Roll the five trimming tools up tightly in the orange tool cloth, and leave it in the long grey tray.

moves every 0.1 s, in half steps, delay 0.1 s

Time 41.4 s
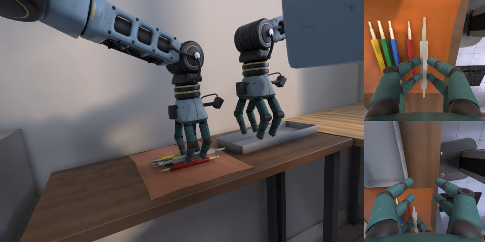C510 R549532373500600500537500407041t519471631i519529631m481528631r481472631e615457407 L507542366500600500537500407010t519512630i519486631m481486630r481512630e456459316

L495538513
L493522517t500494498i500509497m500509497r500491497
L495508513t500498499i500503499m500503499r500497499
Lt500501500i500499500m500499500r500501500
Lt500503500i500497500m500497500r500503500
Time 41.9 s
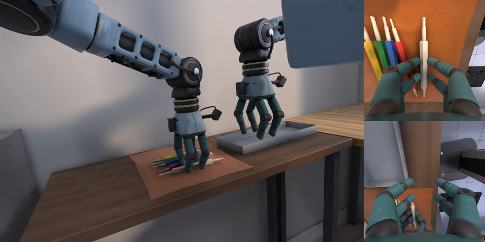C510 R549532373500600500537500407041t519471631i519529631m481528631r481472631e615457407 L506548369500600500537500407011t519513630i519486631m481486631r481513631e457463318

hold
hold
Lt500502500m500499500r500501500
Lr500501500
L501494498r500502500
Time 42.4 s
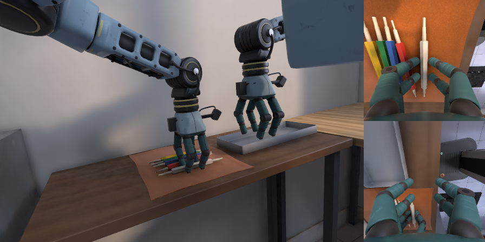C510 R549532373500600500537500407041t519471631i519529631m481528631r481472631e615457407 L506548369500600500537500407017t519516630i519483631m481483631r481516631e457463318

L498464495t500501500e494478494
L493434487t500507500i500494500m500493500r500507500e486460481
L475428459t500512500i500489500m500488500r500512500
R497500496 L455442428
R479504488 L438466400i500493500
